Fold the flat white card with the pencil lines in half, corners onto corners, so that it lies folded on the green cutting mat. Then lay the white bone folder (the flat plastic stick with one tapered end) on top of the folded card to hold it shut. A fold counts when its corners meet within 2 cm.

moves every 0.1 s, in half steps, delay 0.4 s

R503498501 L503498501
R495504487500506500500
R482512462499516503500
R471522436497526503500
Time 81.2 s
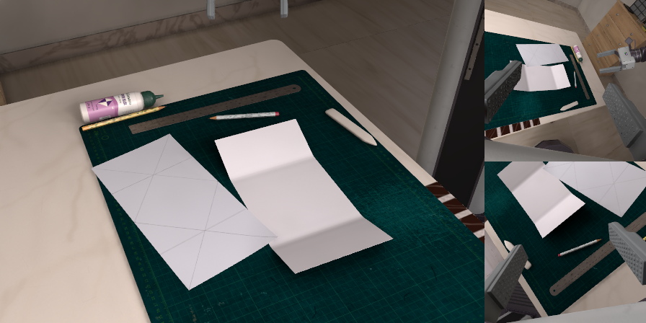C541 R499599454499576435400504506104e513557556 L585550381410540519507470595104e700550384

R463528420497534503500
R458530413497538503500
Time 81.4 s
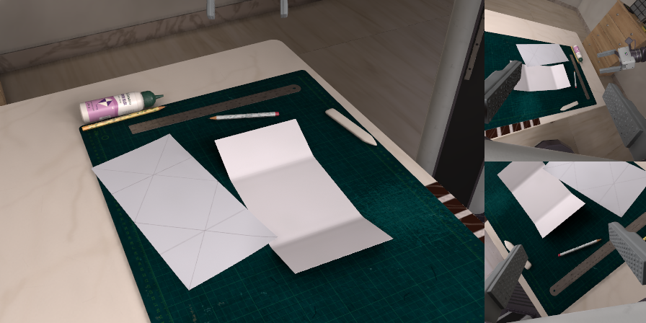C541 R499599453498576435400504507104e512557555 L585550381410540519507470595104e700550384

R457530411497540503500
R459530415498540505500
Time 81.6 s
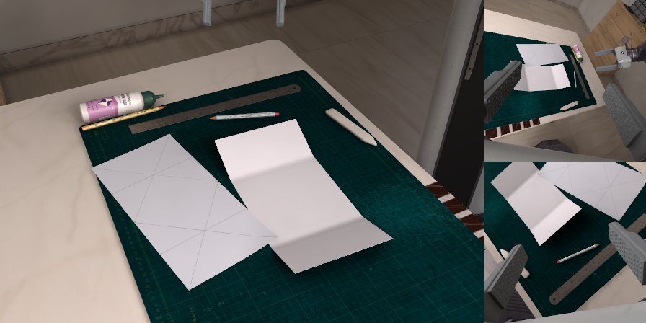C541 R496601446492576435401503516104e509558551 L585550381410540519507470595104e700550384

R458528419498538505500e461518397
R459528421497538503500e487554394
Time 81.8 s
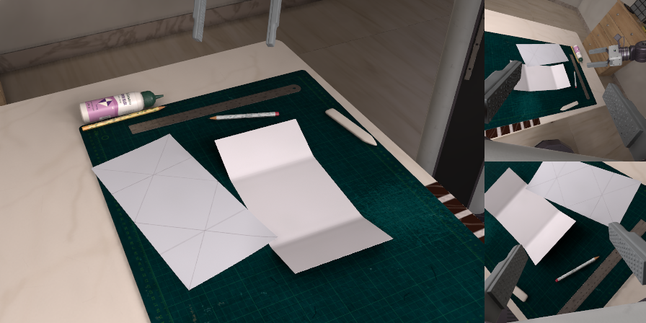C541 R492604439485575436403503525104e506559547 L585550381410540519507470595104e700550384

R459530417497538503500e510580386
R460528414496538506500e525586382
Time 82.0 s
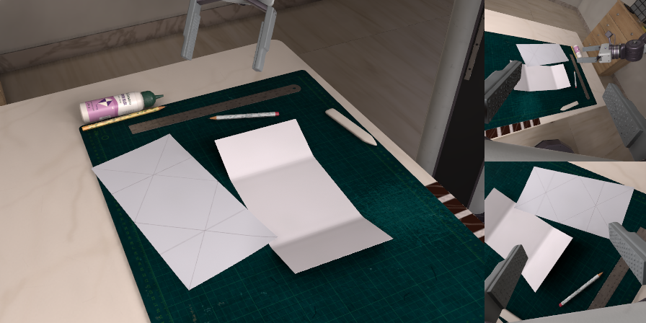C541 R487609427473575439409501542104e497558532 L584550381410540519507470595104e700550384

R462530414498538505500e532576384
R468526422497534503500e532554399
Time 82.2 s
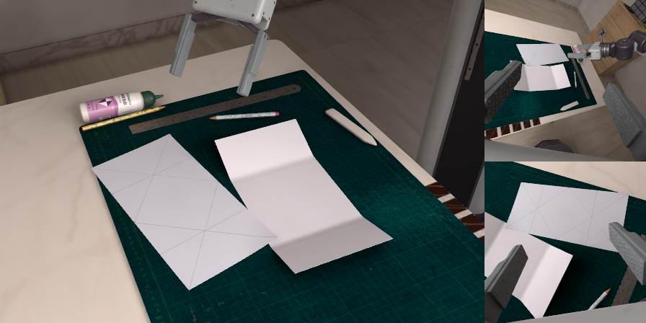C541 R483611421466574442414501551104e495559527 L584550381410540519507470595104e700550384

R476520439497528503500
R484512461499520503500
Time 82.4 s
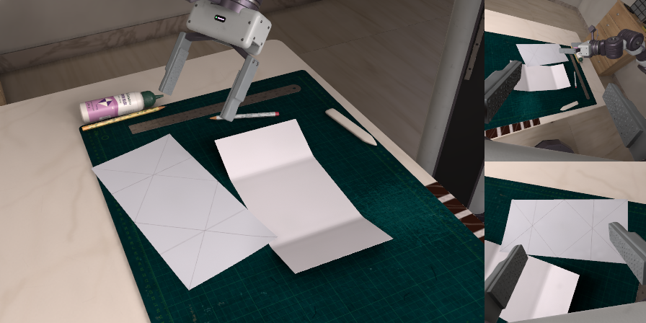C541 R478615412457573447422500563104e496567516 L584550381410540519507470595104e700550384

R492504484
hold
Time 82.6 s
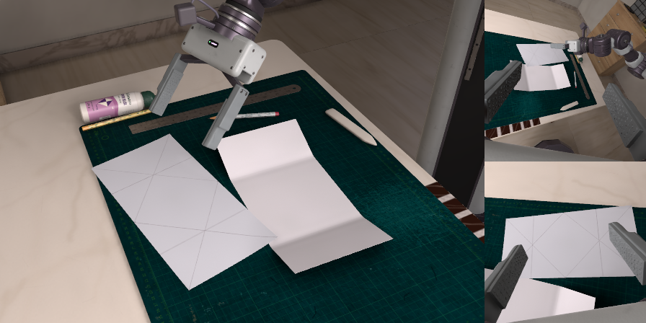C541 R474618403450572452431500573104e499575504 L585550381410540519507470595104e700550384

R501498502498500501500
R503496501
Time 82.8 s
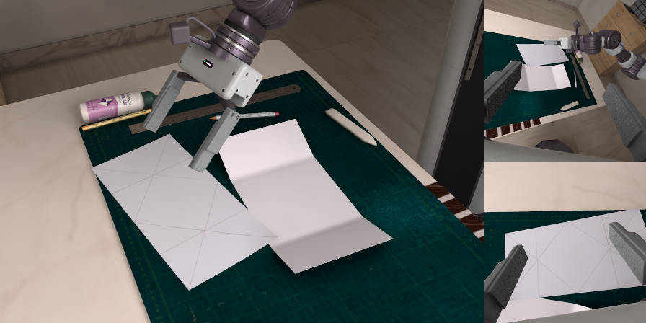C541 R471621397444571458439499579104e502579493 L585550381410540519507470595104e700550384

hold
R502512499
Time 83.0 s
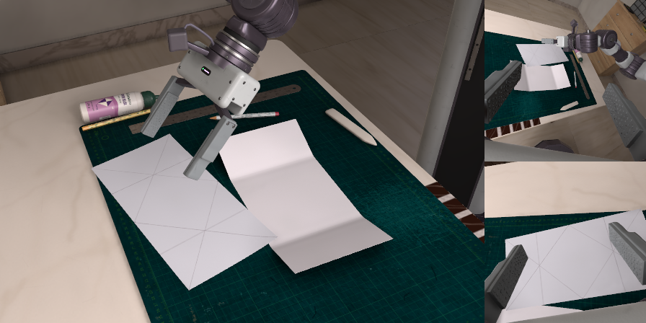C541 R471621396443571458440499580104e502579493 L585550381410540519507470595104e700550384

R499540498
R495562498
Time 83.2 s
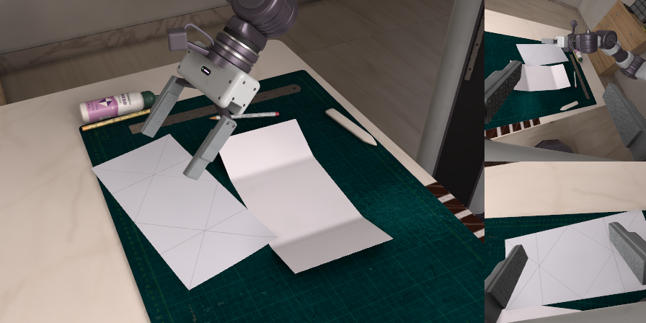C541 R471621396443571458440500580104e502579493 L585550381410540519507470595104e700550384

R493572498500502500500
R495566498
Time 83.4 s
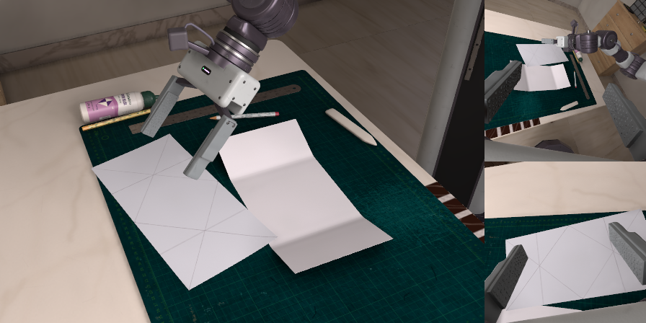C541 R471622396443571458440500580104e502579493 L585550381410540519507470595104e700550384

R497550499
R501534502
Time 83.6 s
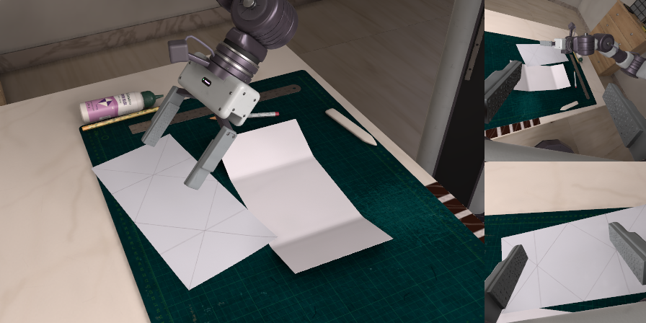C541 R471628395443571458440500580104e501577494 L585550381410540519507470595104e700550384

R503526501
R501520502
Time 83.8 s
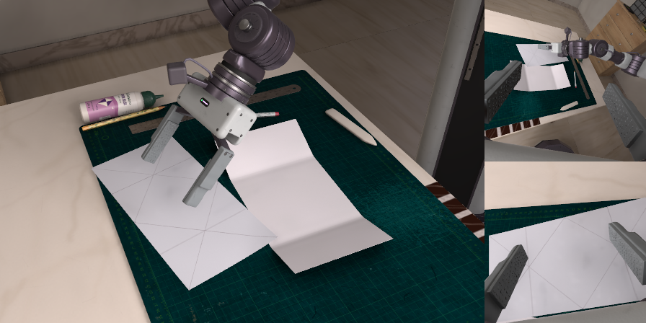C541 R470635395443571459441500581104e501577493 L585550381410540519507470595104e700550384

hold
hold
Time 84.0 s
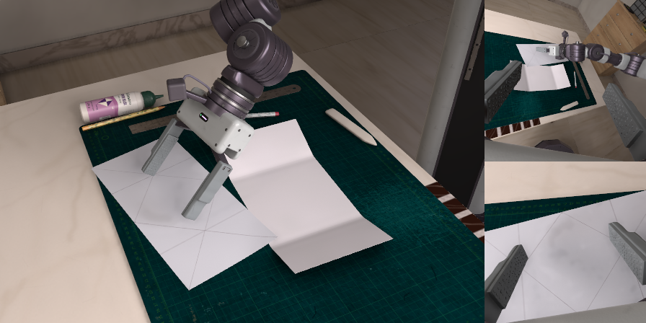C541 R469640395443571459441500581104e501578492 L585550381410540519507470595104e700550384

hold
R501506502
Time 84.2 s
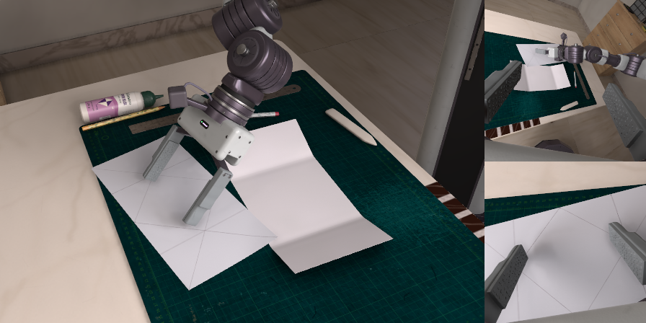C541 R469642395443571458441500581104e501578492 L585550381410540519507470595104e700550384

R501508502500500500490
R500510500
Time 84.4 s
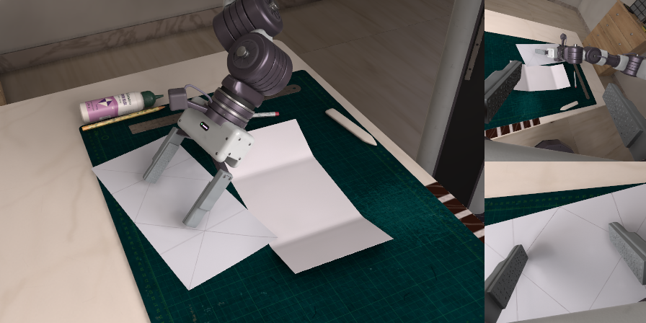C541 R469642395443571458441500581104e501578492 L585550381410540519507470595104e700550384

R498510501502500499490
R500512500502500499490
R500510500502500499490
